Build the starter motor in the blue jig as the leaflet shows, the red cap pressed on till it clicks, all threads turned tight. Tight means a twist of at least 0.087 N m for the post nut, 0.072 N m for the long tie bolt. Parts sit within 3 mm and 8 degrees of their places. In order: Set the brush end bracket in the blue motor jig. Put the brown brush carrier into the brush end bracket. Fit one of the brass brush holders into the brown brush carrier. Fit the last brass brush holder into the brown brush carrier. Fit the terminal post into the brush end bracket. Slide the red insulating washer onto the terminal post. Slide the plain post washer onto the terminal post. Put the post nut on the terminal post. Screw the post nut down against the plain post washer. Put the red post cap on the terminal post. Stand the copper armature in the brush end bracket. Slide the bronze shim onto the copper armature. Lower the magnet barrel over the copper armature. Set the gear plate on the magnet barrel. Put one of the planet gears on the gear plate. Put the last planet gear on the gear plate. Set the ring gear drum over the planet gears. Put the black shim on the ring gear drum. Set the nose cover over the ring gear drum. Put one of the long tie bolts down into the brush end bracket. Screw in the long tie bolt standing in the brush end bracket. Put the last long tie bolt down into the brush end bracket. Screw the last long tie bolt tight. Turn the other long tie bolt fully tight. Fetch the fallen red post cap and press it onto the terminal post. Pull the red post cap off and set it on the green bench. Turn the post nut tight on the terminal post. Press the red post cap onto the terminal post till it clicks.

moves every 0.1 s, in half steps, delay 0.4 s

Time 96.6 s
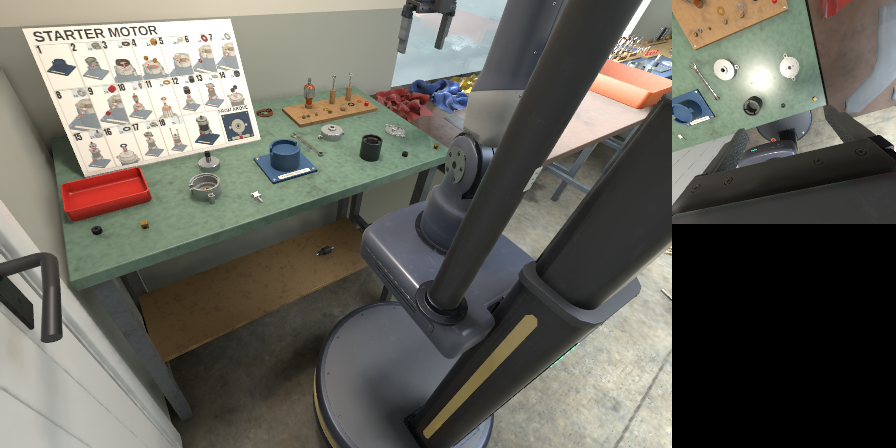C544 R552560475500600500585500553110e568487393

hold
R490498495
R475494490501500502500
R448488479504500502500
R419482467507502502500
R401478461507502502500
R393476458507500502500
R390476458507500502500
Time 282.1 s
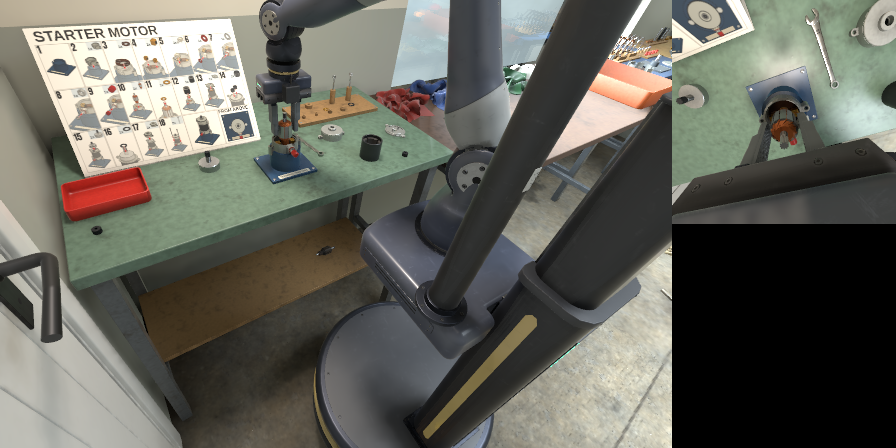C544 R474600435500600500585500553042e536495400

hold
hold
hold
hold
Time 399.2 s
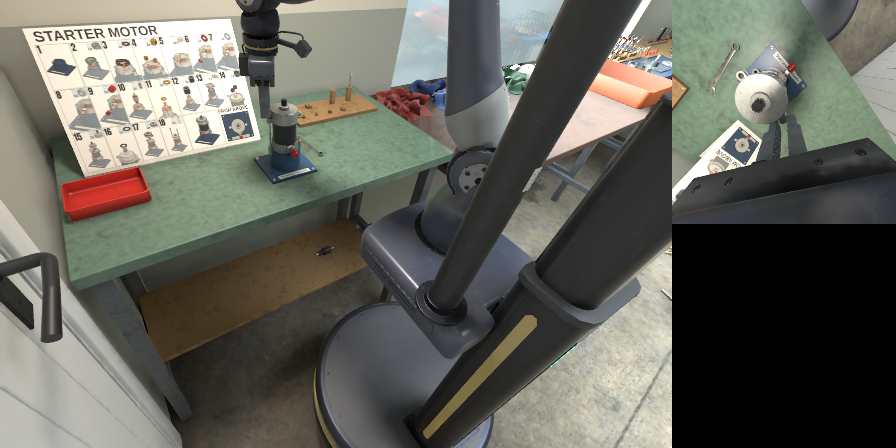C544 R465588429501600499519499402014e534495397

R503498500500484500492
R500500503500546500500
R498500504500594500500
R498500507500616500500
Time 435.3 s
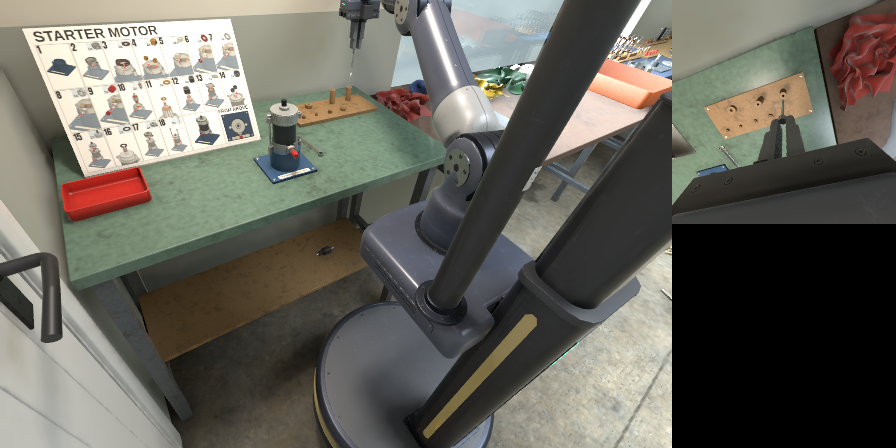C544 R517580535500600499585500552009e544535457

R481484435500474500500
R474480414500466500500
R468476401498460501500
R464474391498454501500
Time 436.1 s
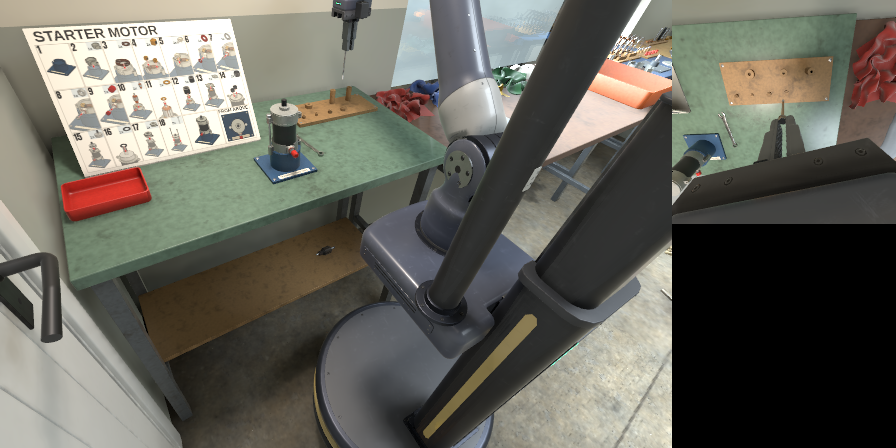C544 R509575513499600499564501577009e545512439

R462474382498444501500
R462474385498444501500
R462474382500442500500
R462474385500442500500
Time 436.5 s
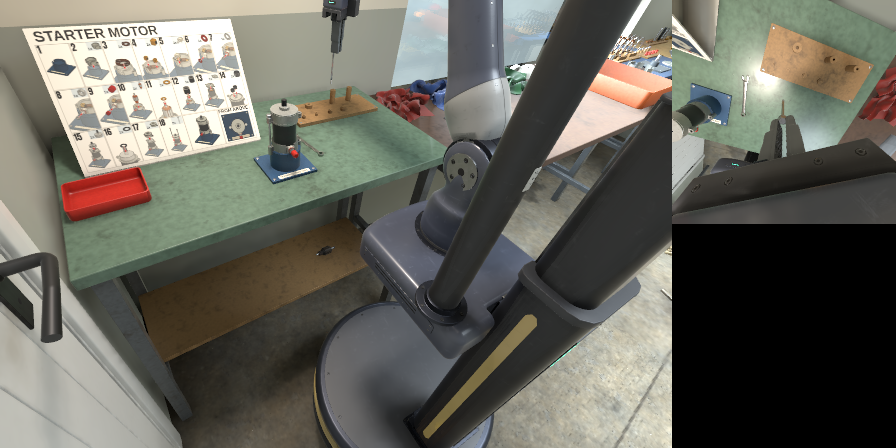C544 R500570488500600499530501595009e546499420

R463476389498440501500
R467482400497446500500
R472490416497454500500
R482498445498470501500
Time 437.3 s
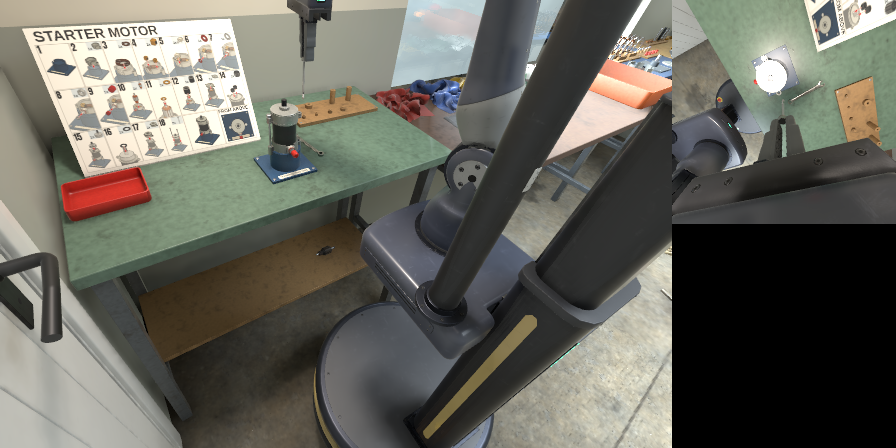C544 R485561442500600499451501587009e552489394

hold
hold
hold
hold
hold
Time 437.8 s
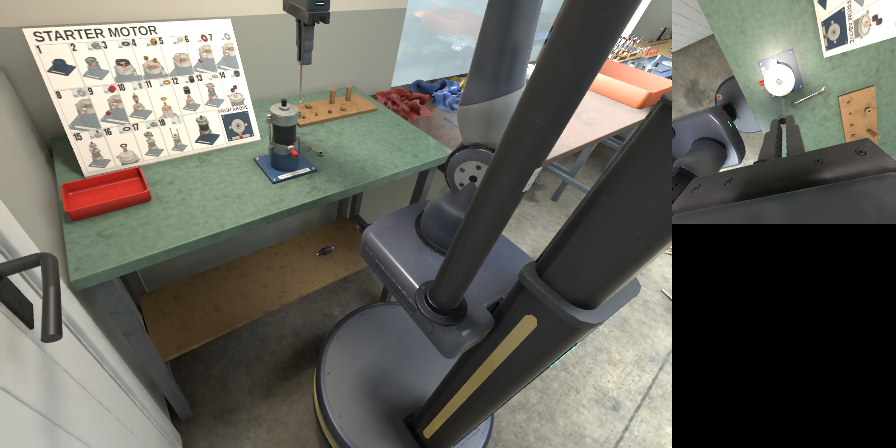C544 R484562440500600498448502585009e553489393

R503500503
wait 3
R500502500
R498508501
R500516503
R500522503
R500520503
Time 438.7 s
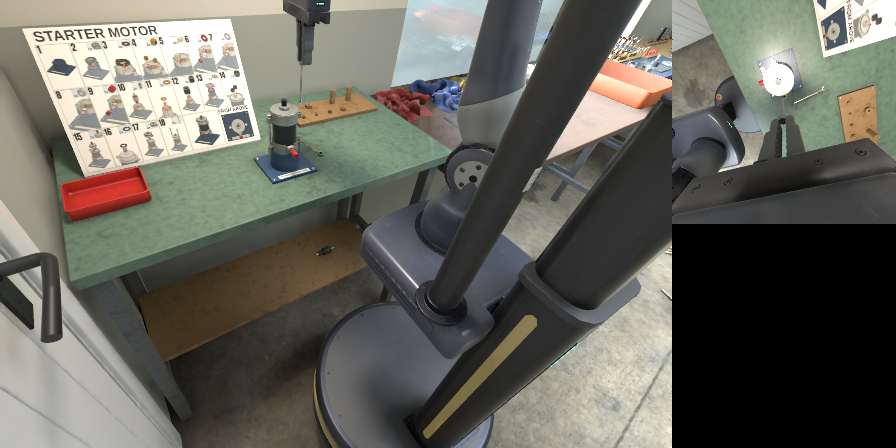C544 R484562440500600498448502585009e553489393

R501514502
R503506500
hold
hold
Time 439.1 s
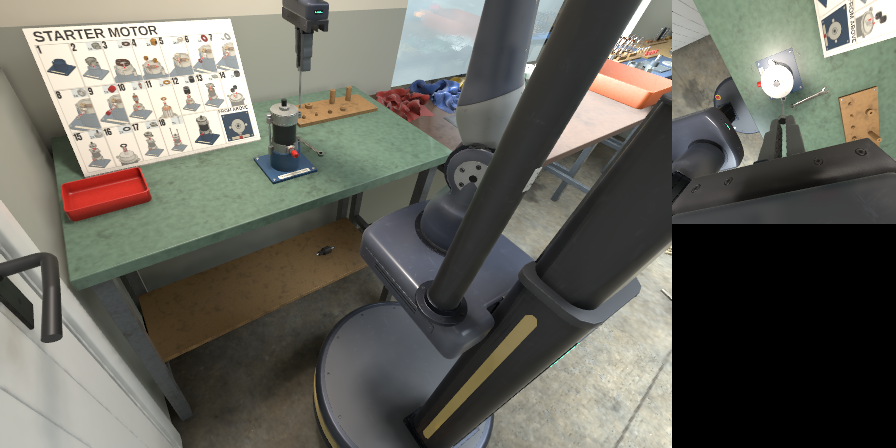C544 R484566441500600498448502585009e551489394

hold
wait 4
R502500499500502500500
R500500497
hold
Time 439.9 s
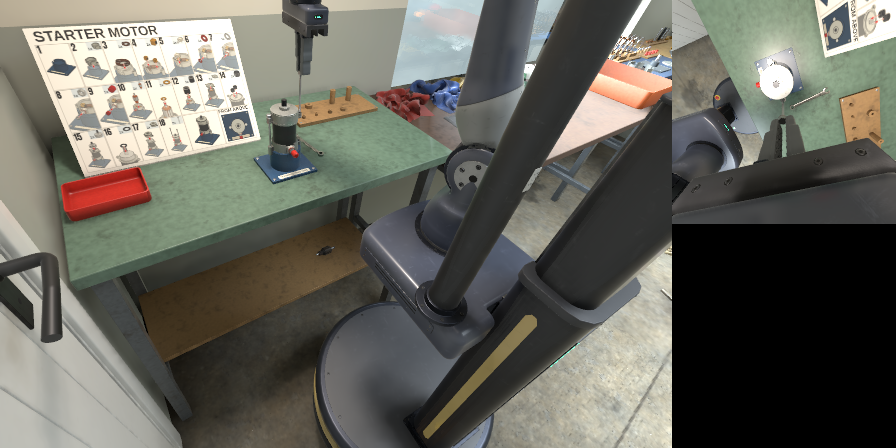C544 R484567441500600498448502585009e551489394

R502498499
R502498499
hold
hold
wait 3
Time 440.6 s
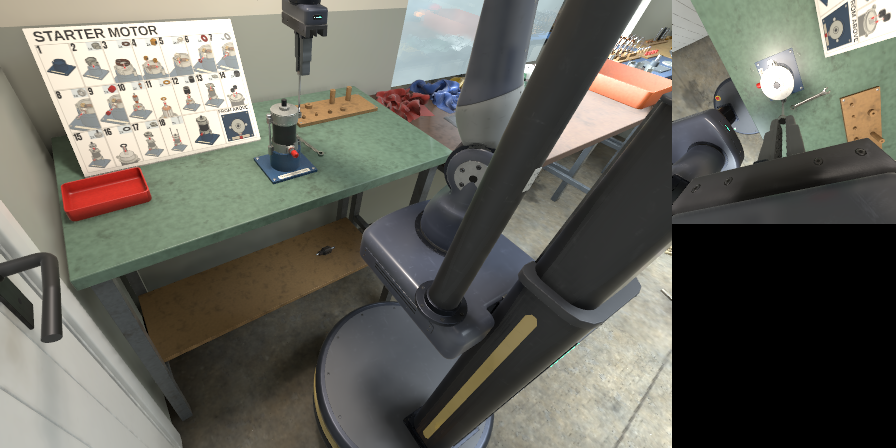C544 R484568440500600498449502586009e551489394

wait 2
R503500500
R503502500501500502500
R503504500
R503504500
R501506502
R501508502
R502510499
R502508499
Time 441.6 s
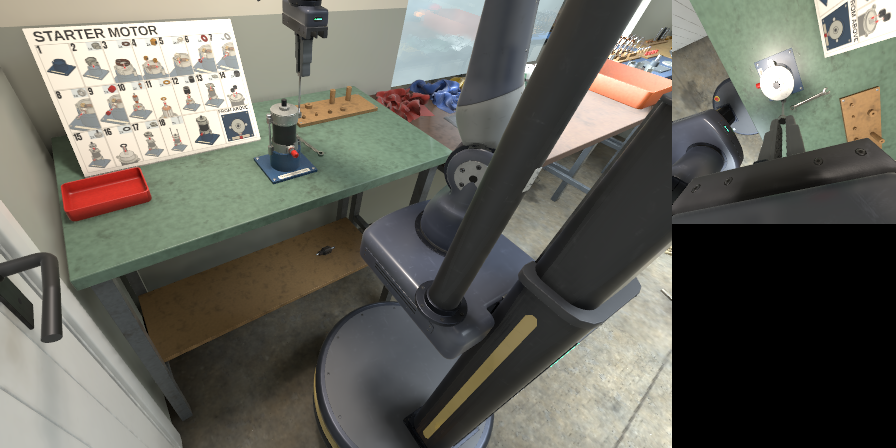C544 R484568440500600499449501586009e551489394

R503506500
R501506502
hold
hold
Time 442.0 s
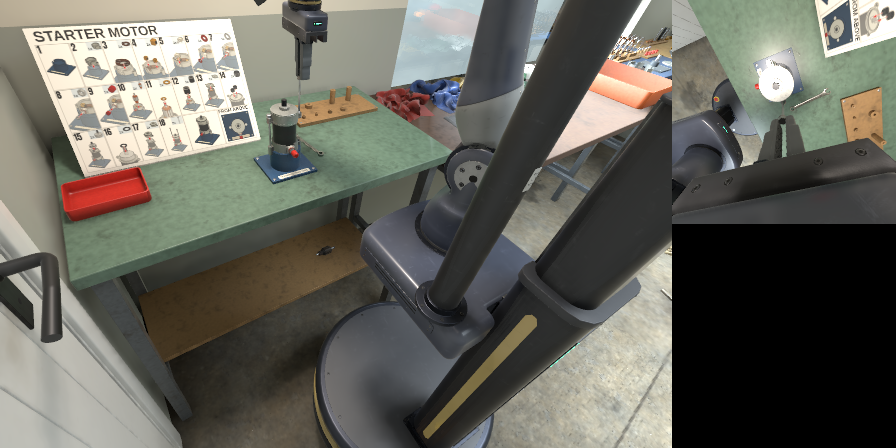C544 R484570440500600499449501586009e551489394

hold
R503508500
R503518500
R503530500
R502542499
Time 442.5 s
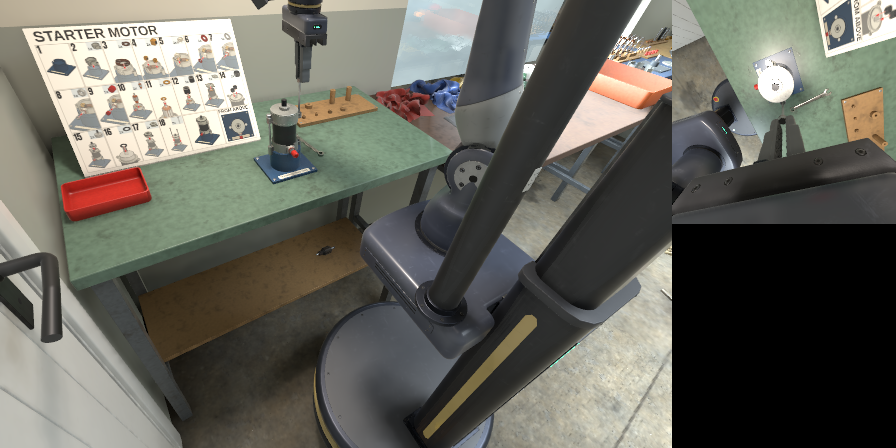C544 R484571441500600499449501586009e551489395

R502546499
R502542499
R503530500
R503518500
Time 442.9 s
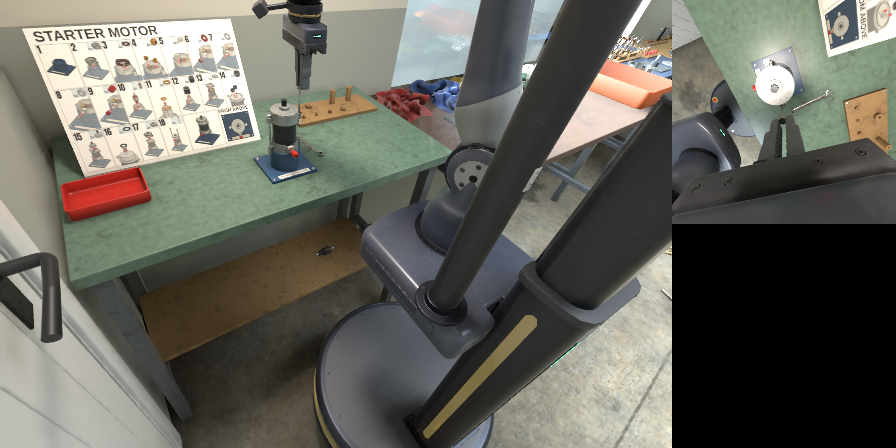C544 R484576441500600499449501586009e550490395

R503506500
hold
hold
hold
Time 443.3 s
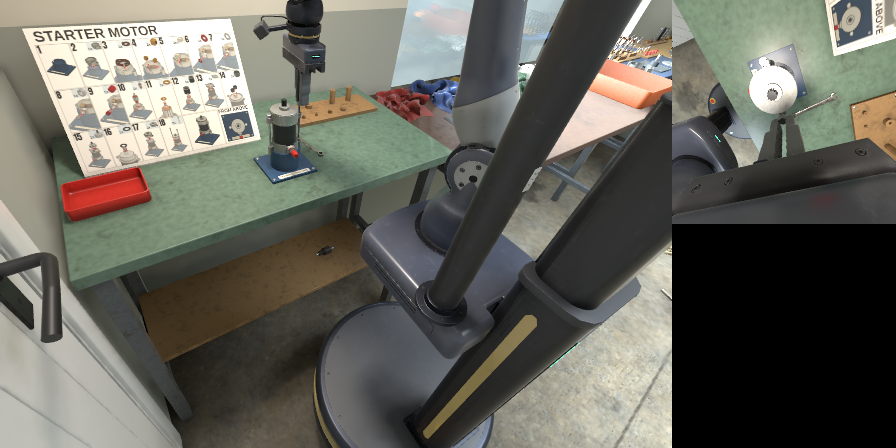C544 R484585441500600499449501586009e547491397

R502500499
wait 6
R503500500
R503502500
R503504500
R503504500
R503504500
R503504500
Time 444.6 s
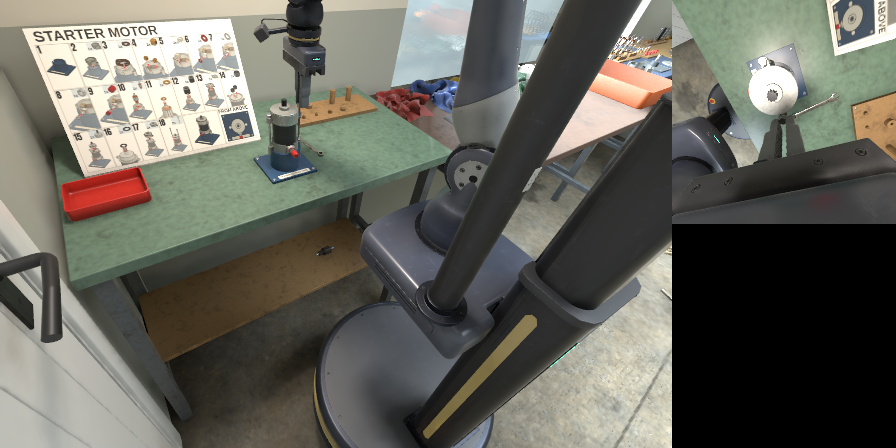C544 R484586440500600499449501586009e547491397

R503504500
hold
hold
hold
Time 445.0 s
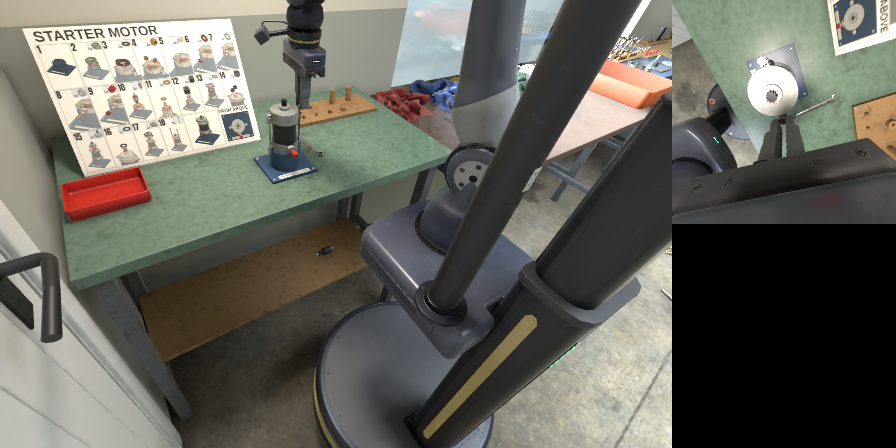C544 R484587440500600499449501586009e547491397

R503502500
R503506500
R503506500
R503506500502500499504
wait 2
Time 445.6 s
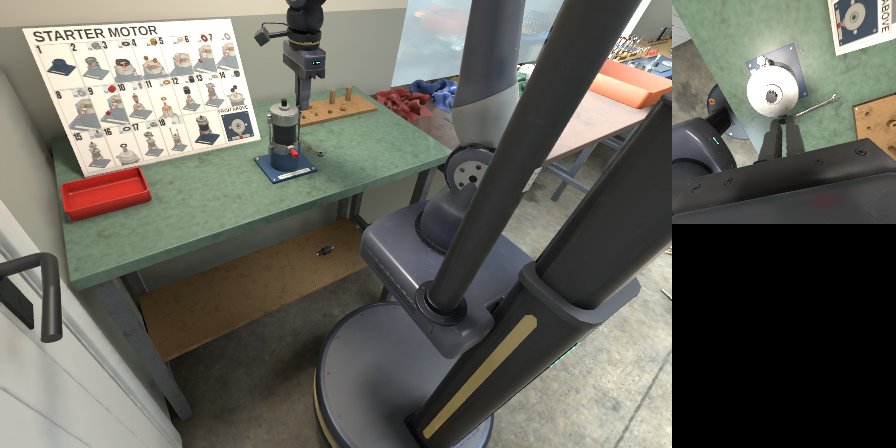C544 R484587440499600499449501586009e546491398

hold
hold
R502500496500550500500
R503500495500590500500
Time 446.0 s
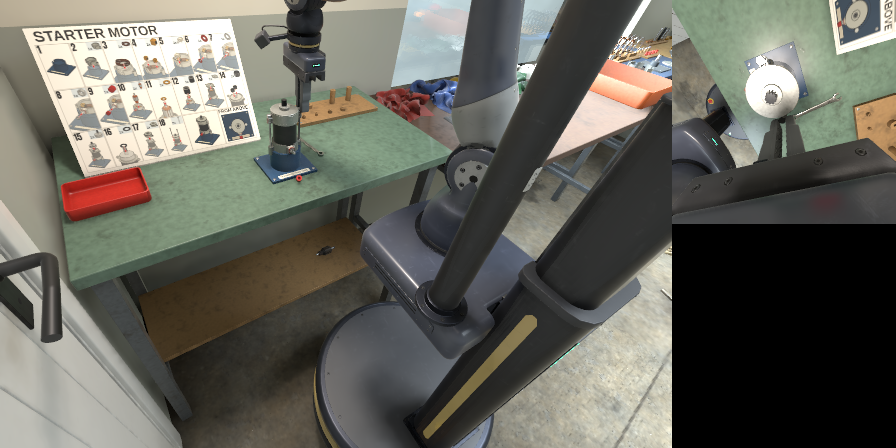C544 R484588440500600499449500586009e546491398

R502500496500568500500
R502500499500516500510
R500500503500456500505
R500498506500406500500
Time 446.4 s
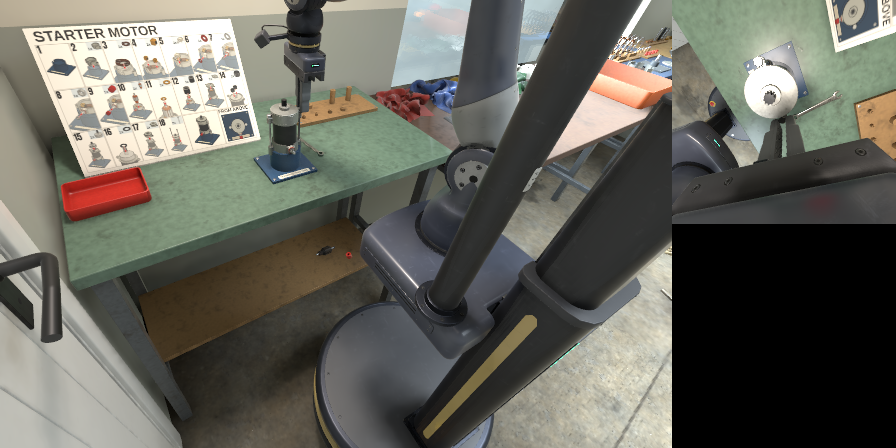C544 R484588440500600499461501592009e546491398

R498498507500386503500
R497498505500392503500
R500500503500432500500
R503500500500484500492
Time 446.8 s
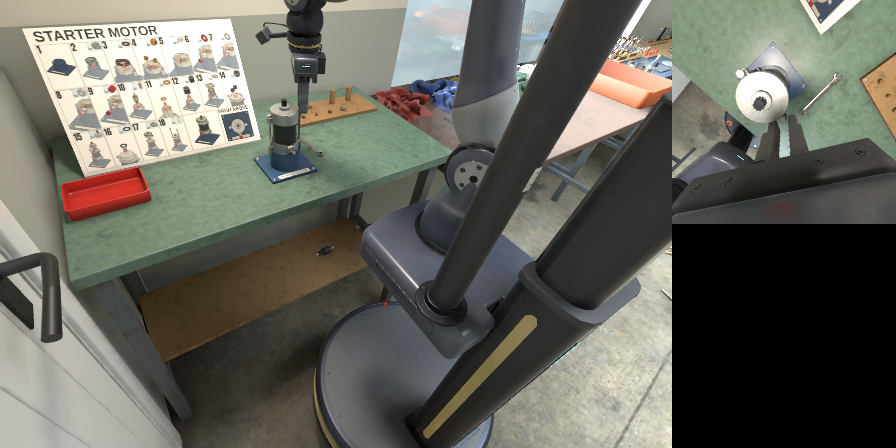C544 R484588440500600500475500597014e546491397

R503498497500546500500
R506498495500594500500
R505498493500614500500
R505498493500610500500
